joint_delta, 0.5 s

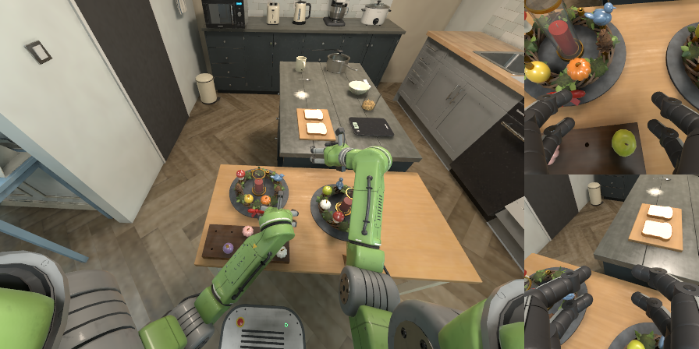R joints 10 -20 76 62 49 -82 86, 657 -195 1088, 77 28 -58, 34 -94 0, 45, tips 18 -30 146, 18 31 146, -18 32 147, -18 -31 146. L joints -44 -18 34 102 13 -107 155, 456 -40 946, 59 -7 -80, -14 -99 -1, 90, tips 18 53 147, 18 -53 146, -18 -53 146, -18 53 146. Torso joints 758. Base. Head 3 50. Camera 109 3 1600, 63 3 -77, 5 -100 0

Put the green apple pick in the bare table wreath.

R500500500500500500500501t500500500i500500500m500500500r500500500 L446482507503501480543501t500500500i500500500m500500500r500500500 B500500500
